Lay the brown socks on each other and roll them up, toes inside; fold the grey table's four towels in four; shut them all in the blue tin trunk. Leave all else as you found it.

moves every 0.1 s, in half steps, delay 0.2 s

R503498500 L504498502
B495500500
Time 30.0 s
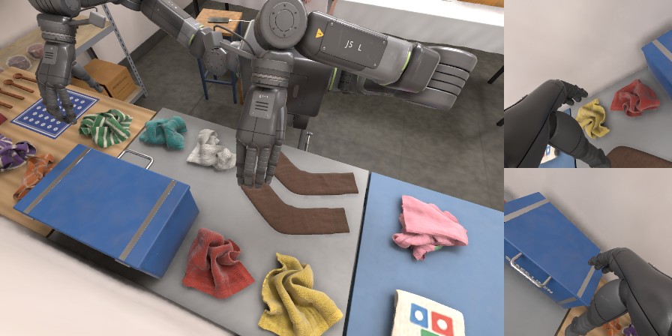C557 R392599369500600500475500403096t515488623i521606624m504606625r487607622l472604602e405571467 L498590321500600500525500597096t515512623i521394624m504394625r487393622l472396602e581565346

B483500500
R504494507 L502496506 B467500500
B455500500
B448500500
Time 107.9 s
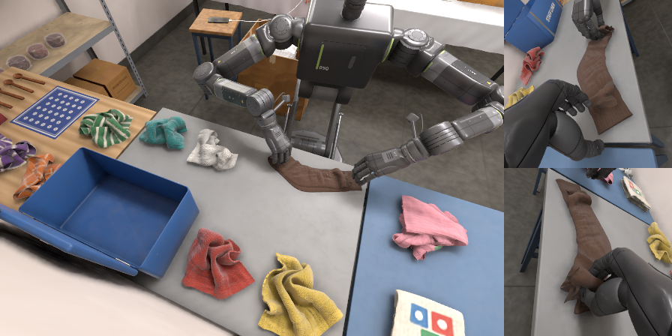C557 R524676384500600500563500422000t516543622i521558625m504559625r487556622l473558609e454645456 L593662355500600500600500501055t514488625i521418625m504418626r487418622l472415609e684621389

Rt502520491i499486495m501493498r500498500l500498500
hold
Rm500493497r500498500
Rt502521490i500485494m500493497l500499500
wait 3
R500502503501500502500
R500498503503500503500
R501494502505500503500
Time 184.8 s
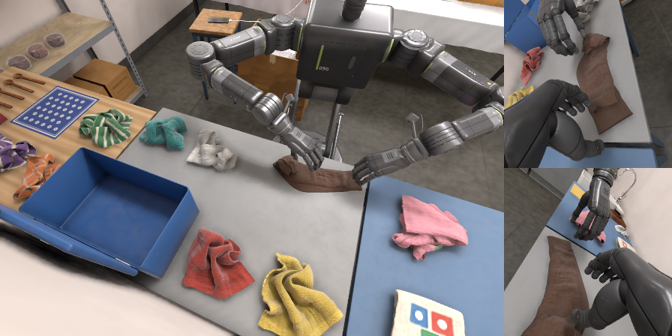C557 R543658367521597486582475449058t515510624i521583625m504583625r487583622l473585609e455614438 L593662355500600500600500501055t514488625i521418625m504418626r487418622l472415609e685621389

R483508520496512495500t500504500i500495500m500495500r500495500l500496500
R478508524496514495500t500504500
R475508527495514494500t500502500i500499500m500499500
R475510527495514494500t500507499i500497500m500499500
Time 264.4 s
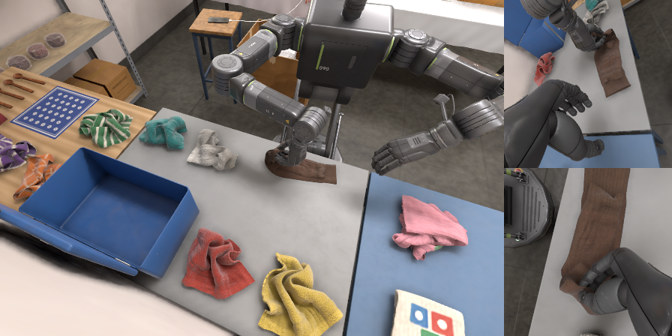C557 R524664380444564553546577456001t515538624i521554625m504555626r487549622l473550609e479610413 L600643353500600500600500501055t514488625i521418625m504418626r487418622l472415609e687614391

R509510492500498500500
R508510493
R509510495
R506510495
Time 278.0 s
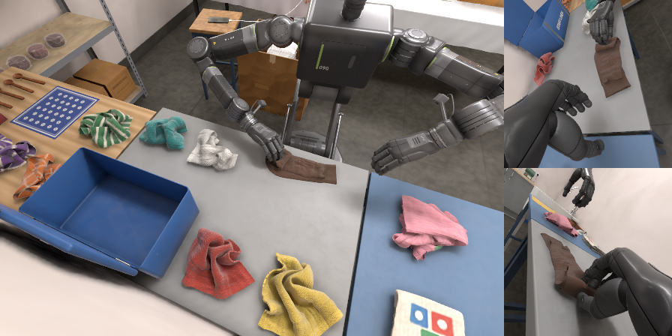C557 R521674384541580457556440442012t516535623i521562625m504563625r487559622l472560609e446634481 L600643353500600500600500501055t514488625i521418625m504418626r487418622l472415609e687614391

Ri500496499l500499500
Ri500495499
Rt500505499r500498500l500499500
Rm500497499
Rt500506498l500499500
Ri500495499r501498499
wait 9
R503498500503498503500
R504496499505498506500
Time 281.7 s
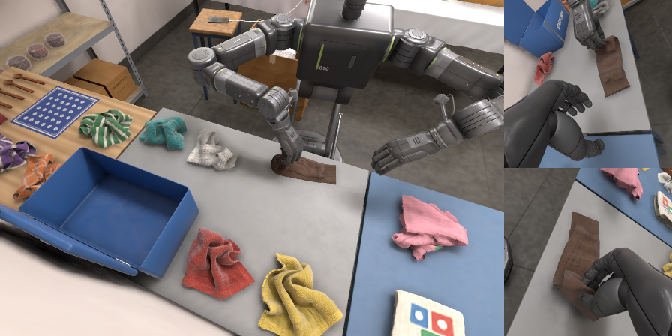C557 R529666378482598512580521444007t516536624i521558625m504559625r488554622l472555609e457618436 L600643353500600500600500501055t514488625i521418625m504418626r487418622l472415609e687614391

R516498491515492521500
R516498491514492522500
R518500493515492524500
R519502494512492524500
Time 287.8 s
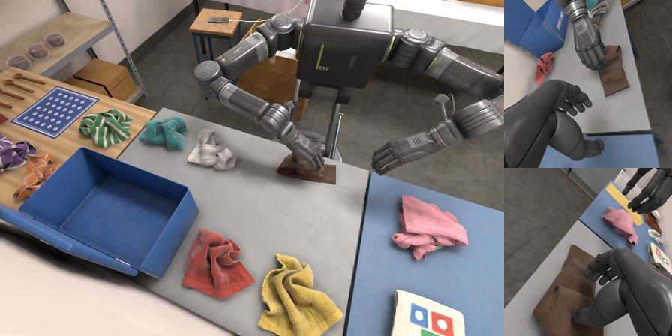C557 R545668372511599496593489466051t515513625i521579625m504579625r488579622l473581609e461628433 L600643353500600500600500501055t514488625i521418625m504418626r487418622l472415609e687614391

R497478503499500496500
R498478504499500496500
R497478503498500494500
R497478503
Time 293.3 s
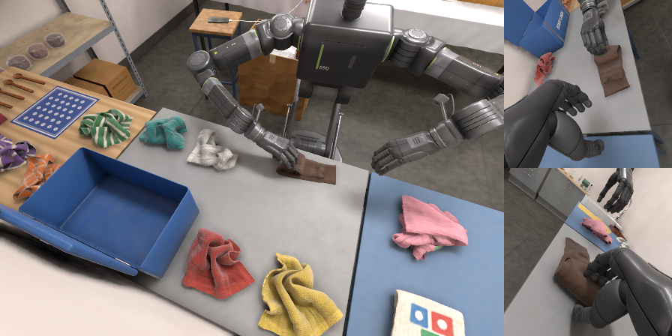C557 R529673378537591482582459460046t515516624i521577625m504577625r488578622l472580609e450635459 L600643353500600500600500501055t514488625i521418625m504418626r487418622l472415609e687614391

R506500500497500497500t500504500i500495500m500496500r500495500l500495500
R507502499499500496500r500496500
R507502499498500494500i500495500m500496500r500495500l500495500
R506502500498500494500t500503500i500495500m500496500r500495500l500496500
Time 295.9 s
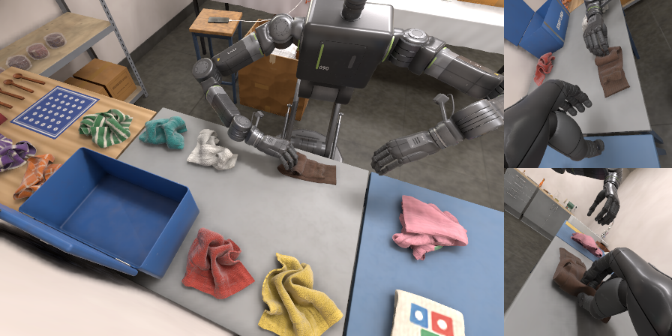C557 R533674376552581474573442465009t515535624i522558625m504559625r487554622l472555609e452645462 L600643353500600500600500501055t514488625i521418625m504418626r487418622l472415609e687614391

R511482498511496522500
R510478497512496524500
R513478497511496525500
R513480497511496525500
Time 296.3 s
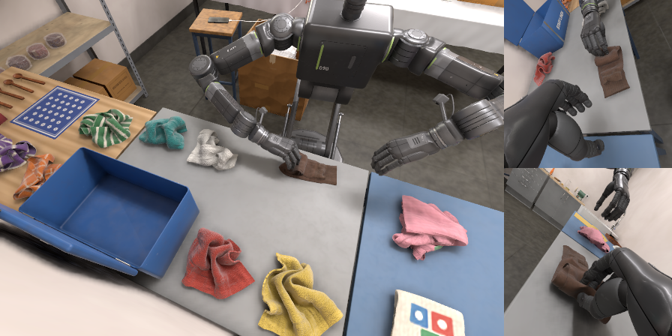C557 R534672376540590482582456463008t515535624i522557625m504558625r487554622l472555609e451636455 L600643353500600500600500501055t514488625i521418625m504418626r487418622l472415609e687614391

R513482497511496525500t501508498
R515484495511496525500
R515484495509498526500
R516486497509498526500
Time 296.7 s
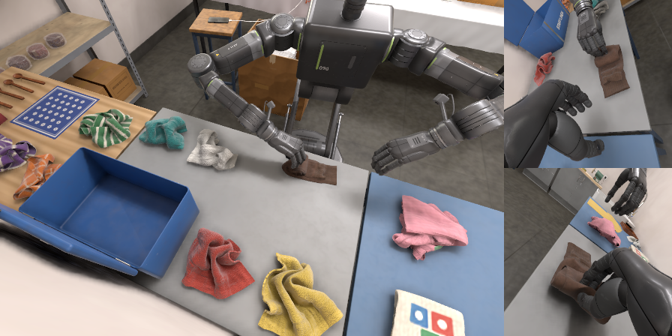C557 R536669375526596489588472462008t515535624i522557625m504558625r487554622l472555609e452631448 L600643353500600500600500501055t514488625i521418625m504418626r487418622l472415609e687614391

R516486497509496526500
R516486497512496526500
R515486495512496526500e528464447
R516490497509496526500e532462449
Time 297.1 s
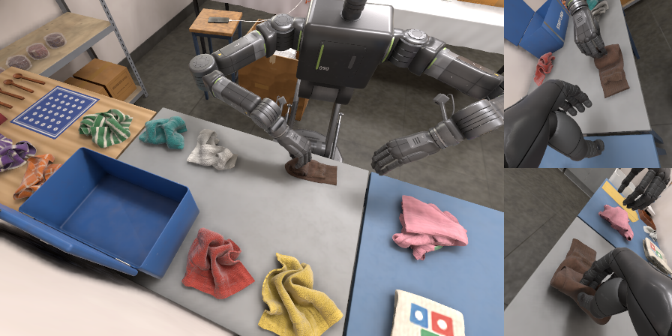C557 R539667374508600496593491463008t515535624i522557625m504558625r487554622l472555609e456625438 L600643353500600500600500501055t514488625i521418625m504418626r487418622l472415609e687614391

R517492496509496526500
R519492497509496526500
R517494496509496526500
R517494496509496526500
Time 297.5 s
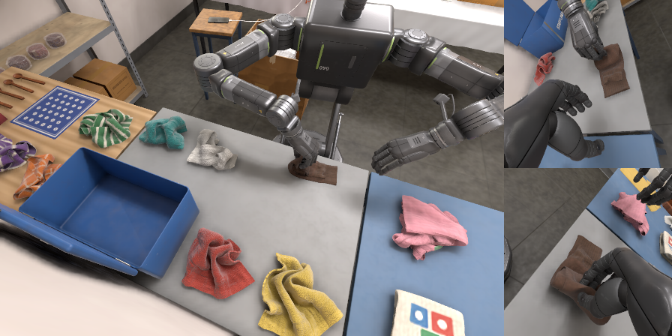C557 R541665373489599504593511466007t515535624i522557625m504558625r487553622l472555609e462618428 L600643353500600500600500501055t514488625i521418625m504418626r487418622l472415609e687613391

R519496497509498526500m500498499
R519496497508498528500
R517496496508496528500
R519496494509496526500
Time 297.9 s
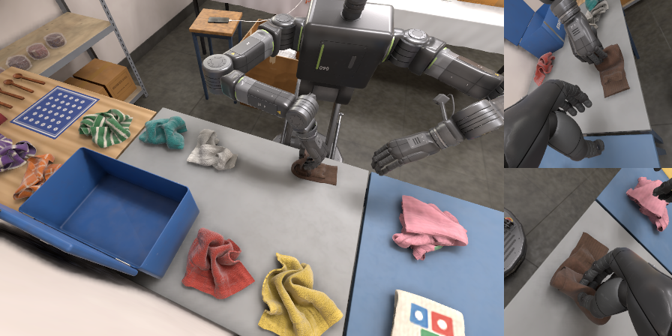C557 R544665372469594511589533469007t515535624i522557625m504558625r487553622l472555609e474612417 L600644353500600500600500501055t514488625i521418625m504418626r487418622l472415609e687614391

R520500496509496526500m500499500
R520502496509496526500
R519504497507496526500
R521504497507498526500l500499500
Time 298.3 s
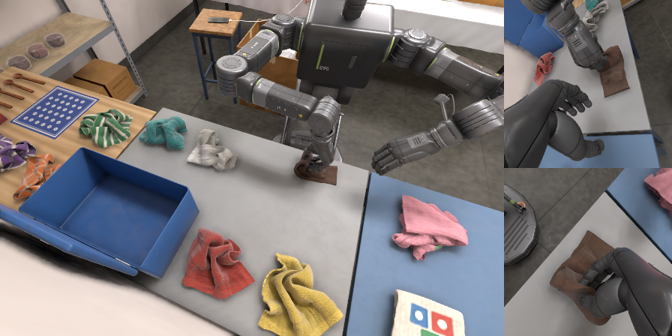C557 R547664371453587515583549474007t515536624i522557625m504558625r487553622l472555609e483609410 L600643353500600500600500501055t514488625i521418625m504418626r487418622l472415609e687613391

R521506497507498526500
R520506496507498523500
R519506497505496522500e557492480
R517506498504496517500e552492484
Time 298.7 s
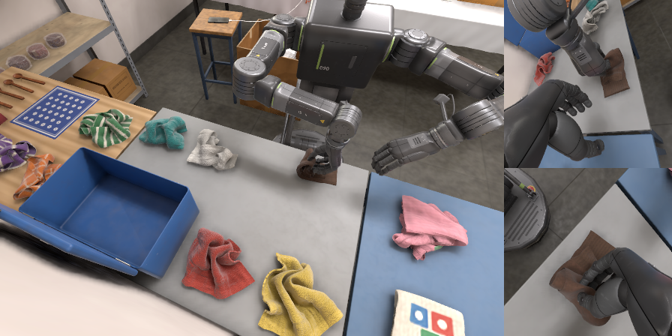C557 R551665370438576518573565478007t515536624i522557625m504558625r487553622l472554609e495607404 L600643353500600500600500501055t514488625i521418625m504418626r487418622l472415609e687613391

R514508498503498513500
R514510498503498510500
R513512500502498509500
R513510500501498507500
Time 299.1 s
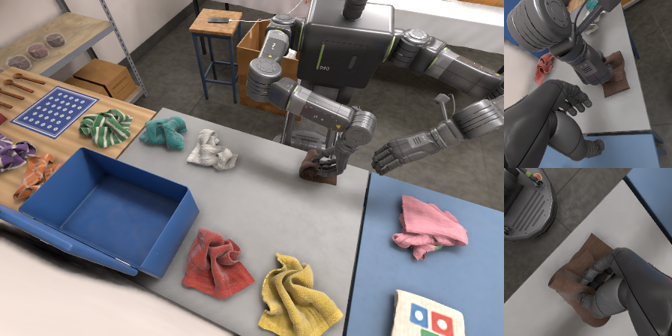C557 R554667369429568520565574482007t515536624i522557625m504558625r487553622l472554609e505605401 L600643353500600500600500501055t514488625i521418625m504418626r487418622l472415609e687613391

R508506501501500504500
R504504502
R501500502501500502500
hold
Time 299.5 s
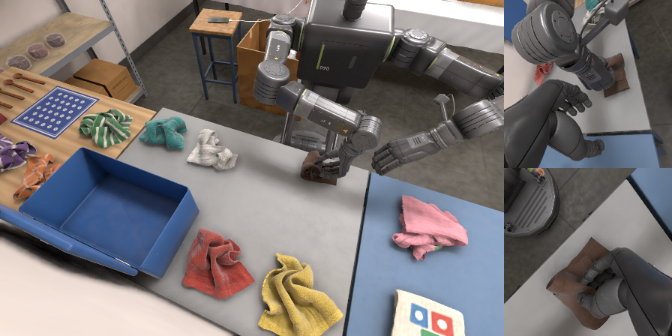C557 R557669369426564520562577483007t515536624i522557625m504558625r487553622l472554609e511607400 L600644353500600500600500501055t514488625i521418625m504418626r487418622l472415609e687613391

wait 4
R497498503
hold
hold
hold
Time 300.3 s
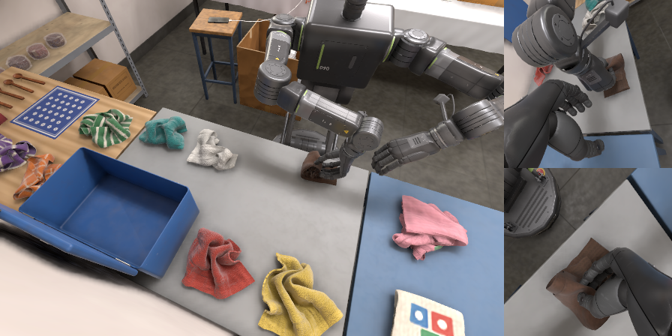C557 R557669369426564520562577484007t515536624i522557625m504558625r487553622l472554609e512607400 L600643353500600500600500501055t514488625i521418625m504418626r487418622l472415609e687613391

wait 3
R500498503497498497500
R500500503496498493500t500506499i499496499r500501500l500502500
R501500504497498487500t500498500i499504500m500505500r500508500l500509500
R503500503496498483500t500490500i500511500m500510500r500513500l500511500
R503500503495498478500t500489500i500511500m500510500r500510499l500512500
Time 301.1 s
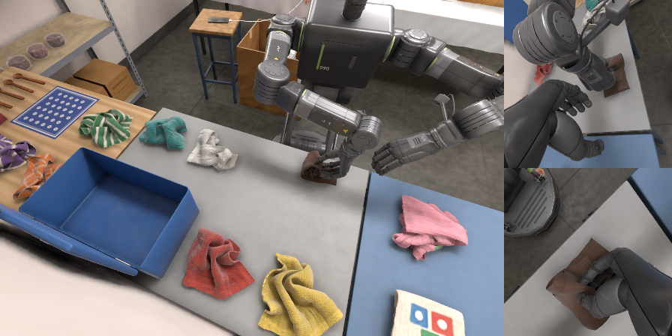C557 R557669369427565519563576483007t515536624i521557625m504558625r487553622l472554609e510607400 L600643353500600500600500501055t514488625i521418625m504418626r487418622l472415609e687613391

R503500503493498477500t500490500i500508500r500509500l501509500
R500500503493500477500t500496500i500503500r500505500l500506500
R500498500493500477500t500499500r500504500l500504500
R500498500495500475500t500495500i500506500m500506500r500507500l500507500
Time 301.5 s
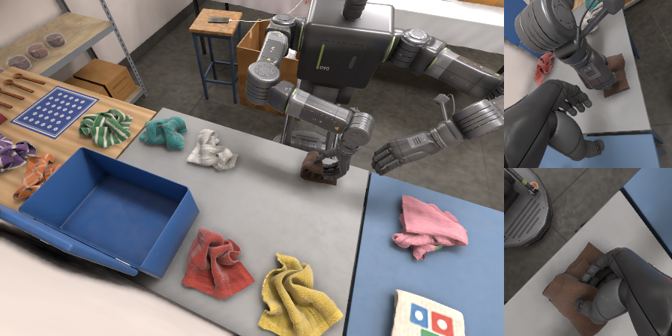C557 R558670369436575516573566482029t515525624i521568625m504568625r487566622l472568609e504609401 L600643353500600500600500501055t514488625i521418625m504418626r487418622l472415609e687613391

R501498502495500475500
R500498503495500475500e462510514
R500496503493500477500i500501500
R500498503493500477500
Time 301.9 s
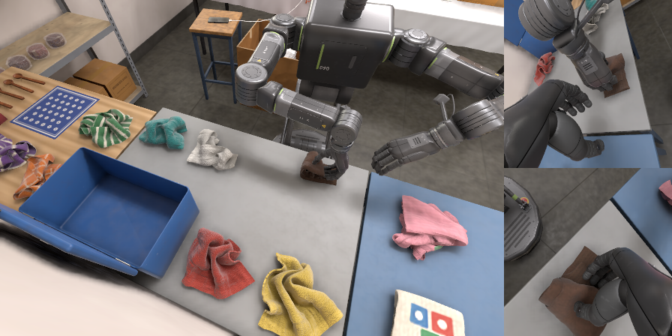C557 R559670369450586512583552480039t515520624i521574625m504573625r487574622l473576609e496612404 L600643353500600500600500501055t514488625i521418625m504418626r487418622l472415609e687613391

R498498501495500475500t500497500i500503500m500503500r500503500l500503500
R497498503495500475500t500496500i500504500m500504500r500504500l500504500
R497496503493502477500t500496500
R497496503493502477500t500497500
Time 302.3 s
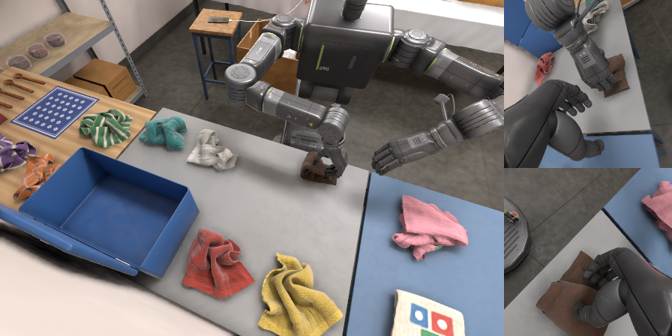C557 R560671369465593509591536478043t515518624i521575625m504575625r487576622l473578609e488614407 L600643353500600500600500501055t514488625i521418625m504418626r487418622l472415609e687614391

R497496503495500475500
R497496503495500475500
R497496503493500477500
R497492503494500481500t500500501
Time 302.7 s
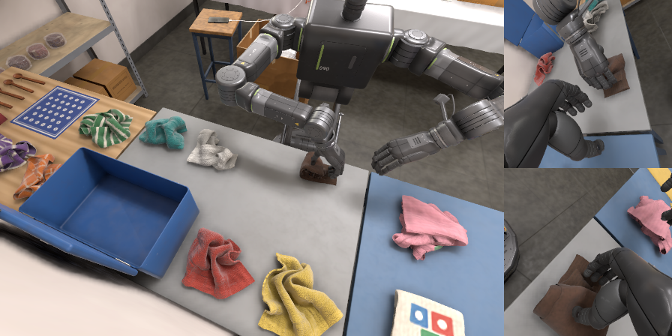C557 R560670369483598505596518476050t515513624i521579625m504579625r487579622l473581609e479620413 L600643353500600500600500501055t514488625i521418625m504418626r487418622l472415609e687614391

R497488503495500485500t500501501
R497482503498500489500
R497478503499500493500t500502500
R497478503499500496500
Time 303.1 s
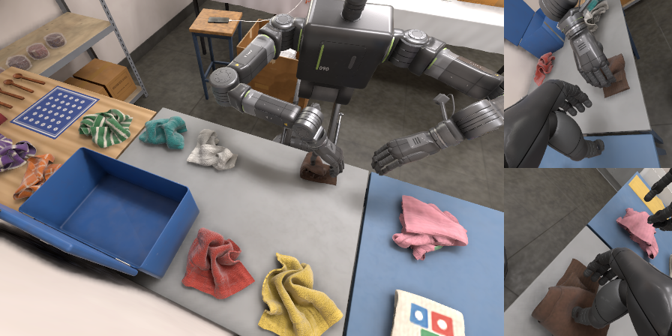C557 R560668369495600501597505476050t515513625i521579625m504579625r487579622l473581609e475623416 L600643353500600500600500501055t514488625i521418625m504418626r487418622l472415609e687614391

R497476503499500496500
R495476504498500494500
R494476502498500494500
R496476501499500496500e494490505
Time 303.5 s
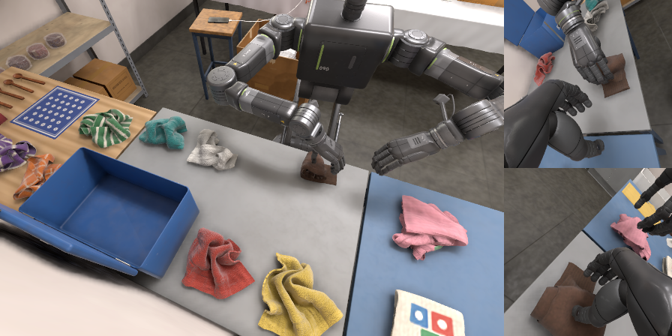C557 R560665369499600501597501476049t515515625i521579625m504579625r487579622l473581609e474623417 L600644353500600500600500501055t514488625i521418625m504418626r487418622l472415609e687614391

R497476503499500496500e495490504
R497480503499500496500e495492504
R497486503
hold
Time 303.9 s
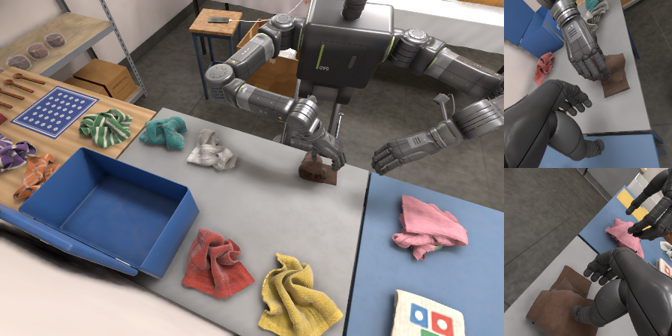C557 R559660369502600499597498476049t515515625i521579625m504579625r487579622l473581609e473621418 L600643353500600500600500501055t514488625i521418625m504418626r487418622l472415609e687613391

hold
hold
hold
hold
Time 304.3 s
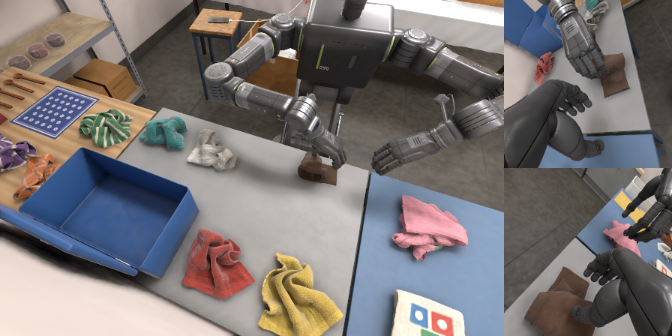C557 R559659369503600499597497476049t515515625i521579625m504579625r487579622l473581609e472620419 L600644353500600500600500501055t514488625i521418625m504418626r487418622l472415609e687613391

hold
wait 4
R495500504499500496500t500503499i500497500m500498500r500497500l500498500
R490502506499500493500i500498500m500499500l500497500
R480504507497500490500t500508499i500496500m500498500r500497500
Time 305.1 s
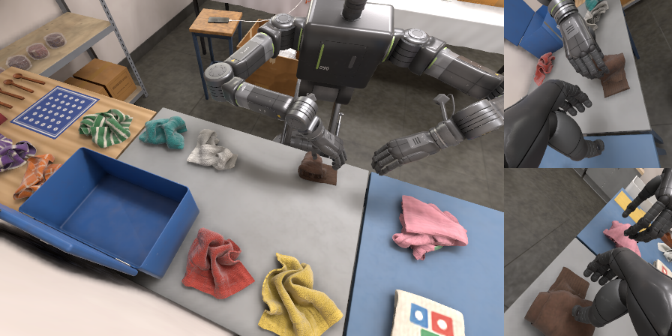C557 R559659369504600499597496476049t515515625i521579625m504579625r487579622l473581609e472621419 L600643353500600500600500501055t514488625i521418625m504418626r487418622l472415609e687613391

R474506507495502485500t499500500i500499500m500500501
R470510508496502483500t500503500i500497500m500499500
R467510510494502481500t500498500i500500499m500498500
R467510510494502481500i500501500
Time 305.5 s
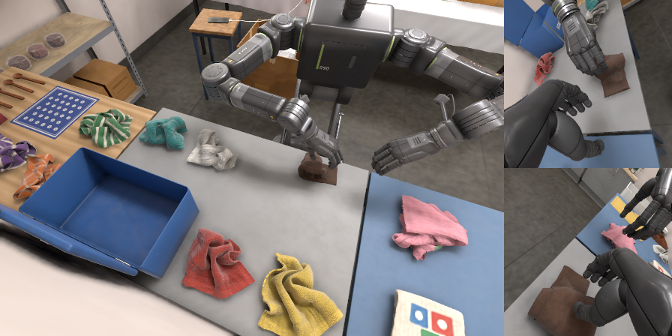C557 R556660370512599497596488475041t515520624i521575625m504577626r487576622l472578609e467626425 L600643353500600500600500501055t514488625i521418625m504418626r487418622l472415609e687613391

R467512510494502481500i500501500m500499500
R467512510494502481500
R467512510494502481500t500497500i500502500m500503500r500502500l500502500
R470512508494502481500
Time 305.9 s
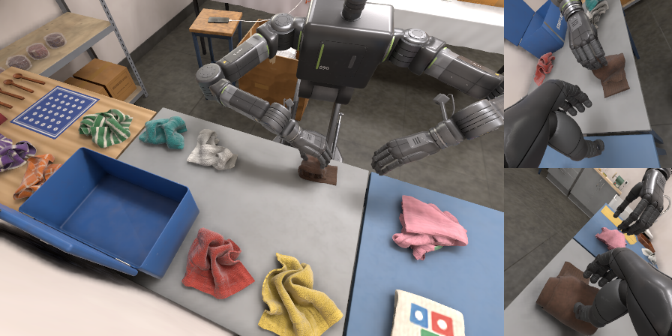C557 R549663371525597493593474475042t515519624i521575625m504575625r487576622l472578609e460632434 L600643353500600500600500501055t514488625i521418625m504418626r487418622l472415609e687613391

R477512507496502483500m500502500r500502500
R485514505498502486500
R490516503498500489500
R496516501497500490500
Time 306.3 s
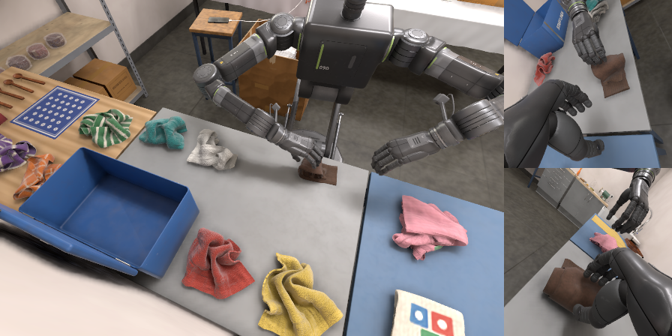C557 R544665372537592489589462475046t515516624i521577625m504578625r487578622l472580609e458637442 L600643353500600500600500501055t514488625i521418625m504418626r487418622l472415609e687613391

R497516503497500490500
R498514504497500490500e499516511
R497514503497500490500e499514511
R498516501498500491500
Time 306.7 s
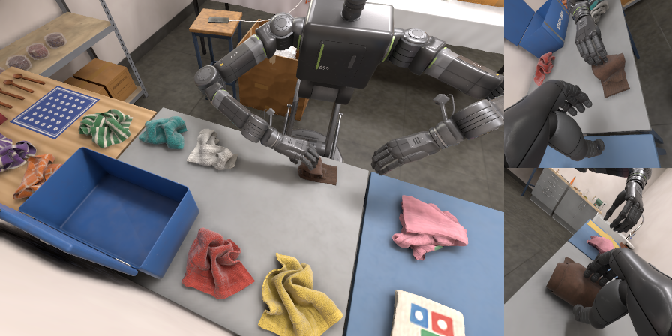C557 R544669372544589488586455475047t515516624i521577625m504578625r487578622l472580609e458642445 L600643353500600500600500501055t514488625i521418625m504418626r487418622l472415609e687614391

R498514501498500491500
R500510503498500494500
R500506503499500496500
hold
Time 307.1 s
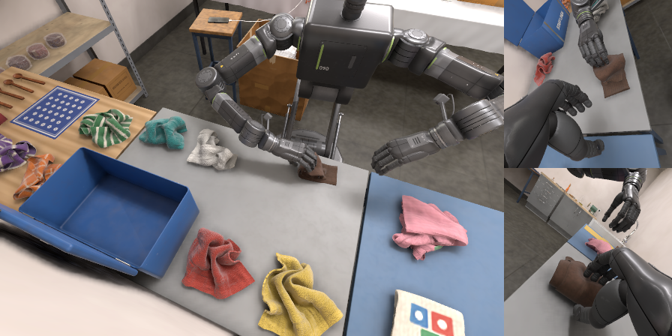C557 R544672372549586486583449476047t515516624i521578625m504578625r487578622l472580609e458644447 L600643353500600500600500501055t514488625i521418625m504418626r487418622l472415609e687614391

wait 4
R501498502
hold
hold
hold
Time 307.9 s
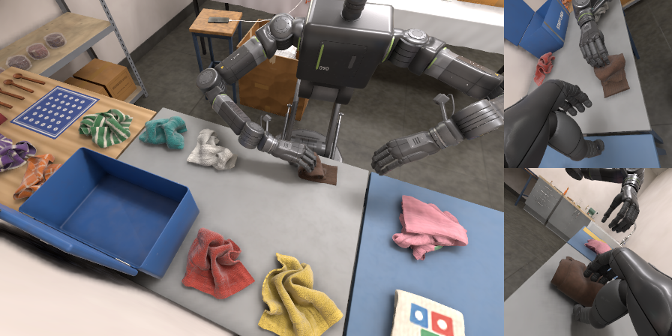C557 R544672372550585486582448476047t515516624i521578625m504578625r487578622l472580609e458645447 L600643353500600500600500501055t514488625i521418625m504418626r487418622l472415609e687614391

R503500500499500498500t500502500i500498500m500497500r500498500l500498500
R504500502497500497500t500505500m500499500r500495500l500495500
R504502502499500496500t500502500m500498500r500498500l500499500
R506502500498500494500t500504500i500495500m500495500r500495500l500496500
R506502500498500494500
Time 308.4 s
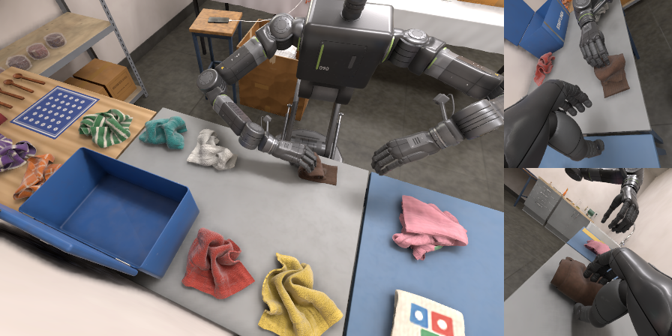C557 R544673372552584485581446477042t515519624i521576625m504576625r487575622l472576609e459646448 L600643353500600500600500501055t514488625i521418625m504418626r487418622l472415609e687614391

R506502500498500494500t500503500i500496500m500495500r500495500l500496500
R504500502499500493500t500503500i500496500m500496500l500496500
R504502502498500491500i500496500m500495500r500496500l500495500
R504502502497500490500t500503500i500496500m500496500
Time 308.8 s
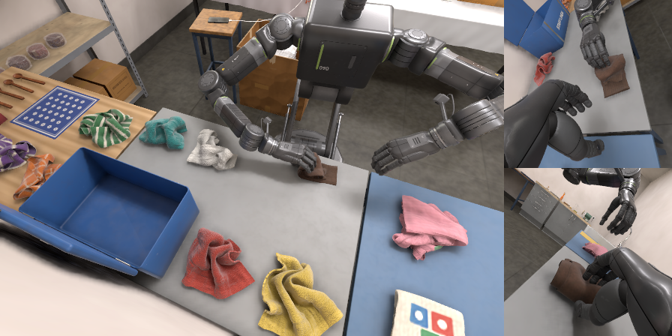C557 R545673372555582484579443477034t515522624i521572625m504571625r487570622l472573609e459648448 L600643353500600500600500501055t514488625i521418625m504418626r487418622l472415609e687614391

R504502499497500490500t500503500i500495500m500495500r500495500l500496500
R504504499497500490500i500495500m500496500
R504504502495500488500t500503501i500495500m500495500r500495500l500496500
R504504502495500485500t500503501i500495500
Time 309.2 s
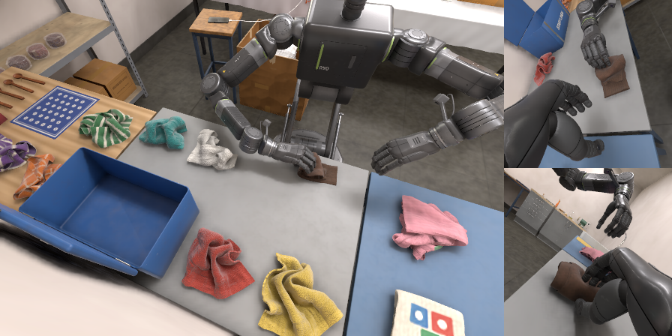C557 R546673372561578483575437479026t515525624i521567625m504566626r487566622l472567609e461652449 L600643353500600500600500501055t514488625i521418625m504418626r487418622l472415609e687614391

R504506502495500485500t500504501
R503504500497500490500t500501499i500498499r500498500l500498500
R501502502499500496500t500505499i500495499m500496499r500494500l500493500
Rt500508498i500493499m500495499r500494500
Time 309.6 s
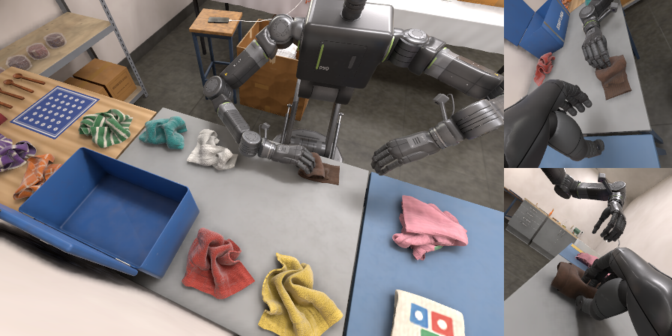C557 R547674371568571480568429481018t516530625i521563626m504563626r487562622l472564609e463657452 L600643353500600500600500501055t514488625i521418625m504418626r487418622l472415609e687614391

Ri500493499
R501500502t500507498r500497499l501498500
Rt500507498i500494498m500497499l501498500
Rt500507498
Rm500497499r500498500
Rt500507498
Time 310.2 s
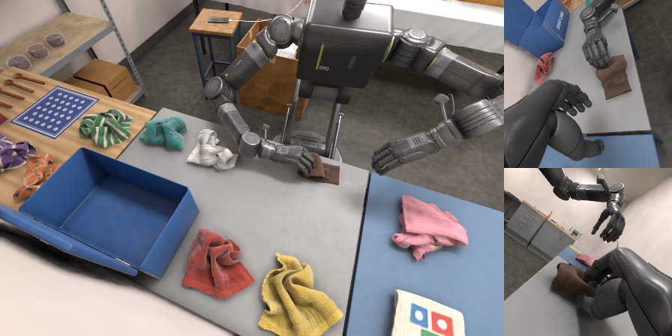C557 R547674371568570480568429480012t516533624i521560626m504560625r487556622l473556610e464658452 L600643353500600500600500501055t514488625i521418625m504418626r487418622l472415609e687614391

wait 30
R501498502501500504500
R504496502502500509500 L501496502
R506492500505500515500 L506494500
R508488501507500520500 L507494499
R511486498507500526500e484448466 L508494501
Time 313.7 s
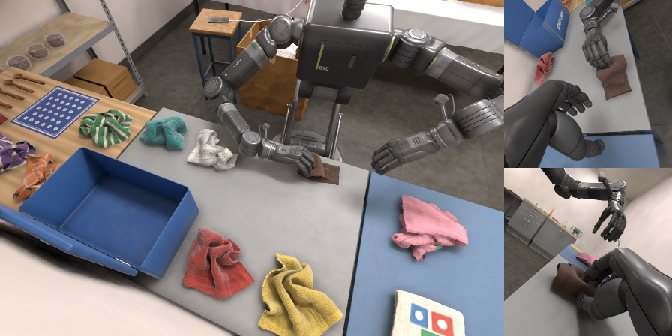C557 R548674371566573481570432480012t516533624i521560626m504560625r487555622l473556609e463655450 L600643353500600500600500501055t514488625i521418625m504418626r487418622l472415609e687614391

R511486498508500528500 L508494501
R511486498508500528500 L508492501
R513486500508500528500m501497499 L507492499
R513484500508500528500 L510492499
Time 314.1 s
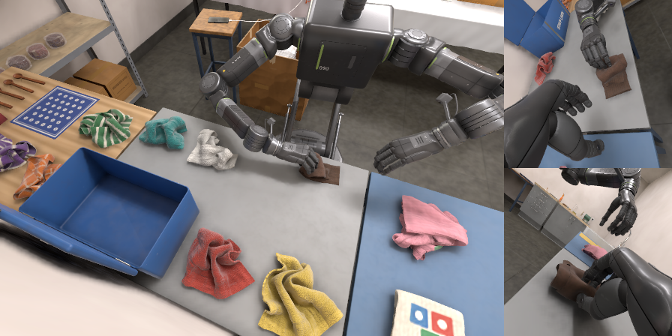C557 R549672371554583485580444477012t516533624i521560625m504559625r487555622l473556609e460647445 L601643353500600500600500501055t514488625i521418625m504418626r487418622l472415609e688613392

R513484500509500529500 L510494499
R514484498509500529500 L508492501
R516486497508500528500 L507492499
R516486497508500528500 L507492499
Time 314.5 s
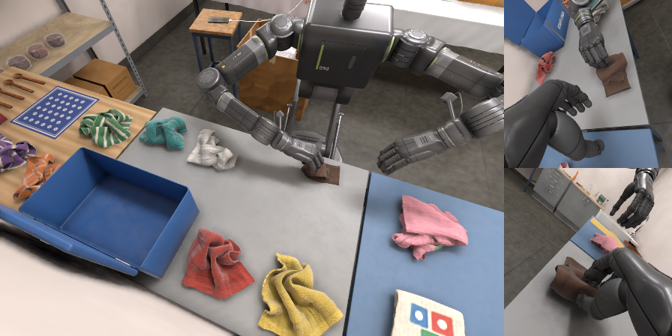C557 R551670371534594491590465474011t516533624i521559625m504558625r487554622l473556609e461635435 L604641352500600500600500501055t514488625i521418625m504418626r487418622l472415609e689613392

R516484497508500528500e523450454 L508492501
R516484497506500529500 L508492501
R516484497506500529500 L508492501
R517488498508500528500 L508494501
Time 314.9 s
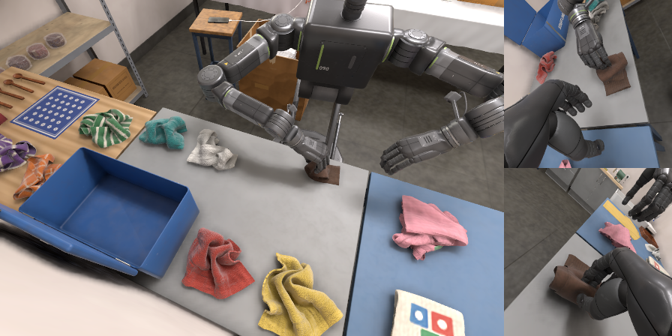C557 R553668370517598496594482473011t516533624i521559625m504558625r487554622l473556609e464629428 L605640352500600500600500502055t514488625i521418625m504418626r487418622l472415609e689613393

R519488497508500528500 L507494499
R517492498509500529500 L507494499
R519492497508500528500 L507492499
R519494497508500528500 L508492501
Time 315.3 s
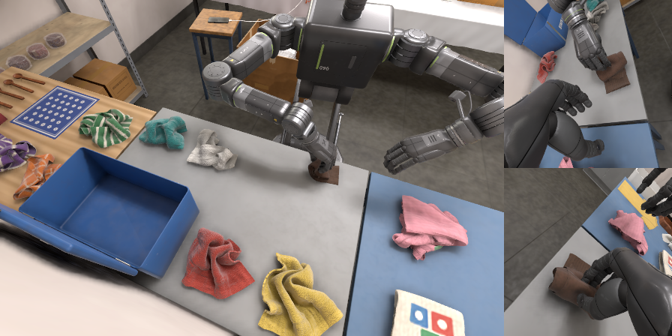C557 R557666369495600502596505472011t516533624i521559625m504558625r487554622l473556609e474618417 L607639351500600500600500501055t514488625i521418625m504418626r487418622l472415609e690613394

R519494497508498528500 L506492500
R517494498508498528500 L506492500
R519494497508500528500 L506492500
R519496497508500528500 L506492500
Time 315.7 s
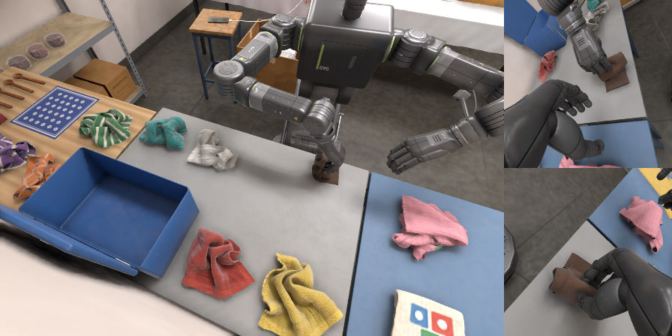C557 R559665368478597507594523473010t516533624i521559625m504558625r487554622l473556609e482614411 L609638351500600500600500502055t514488625i521418625m504418626r487418622l472415609e691612394

R519498497508500528500e566470469 L507492502
R519500497508500528500 L508492501
R520502496506500529500 L508492501
R521504497506500529500 L507492499
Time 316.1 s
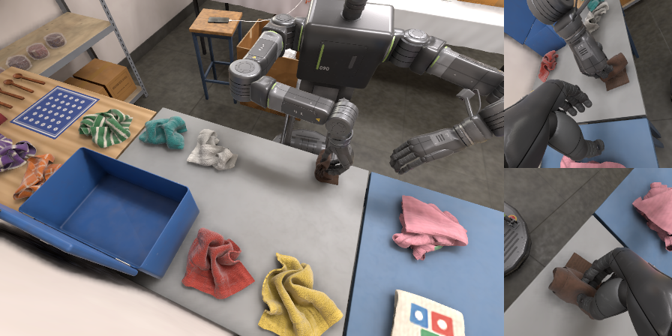C557 R563664368459591512587542475010t516533624i521559625m504558625r487554622l473556609e494608405 L610637350500600500600500501055t514488625i521418625m504418626r487418622l472415609e691612394

R520504496507500526500 L507492499
R520504496508500525500e569508485 L508492501
R519506497507500523500e568518487 L508492501
R520508499505500522500e566518491 L508492501
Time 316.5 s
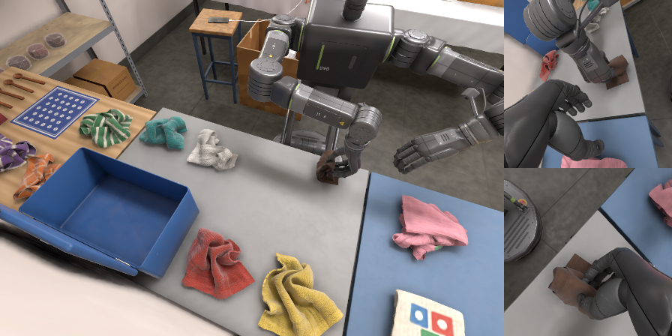C557 R566665367442580517577560478010t516533624i521559625m504558625r487554622l473556609e508605400 L612636350500600500600500501055t514488625i521418625m504418626r487418622l472415609e692612395

R519508497504500517500 L507492499
R516508497503498513500 L508492501
R514510498502498509500t500507498e540518497 L510492499
R513510500501500507500e534522497 L510490499
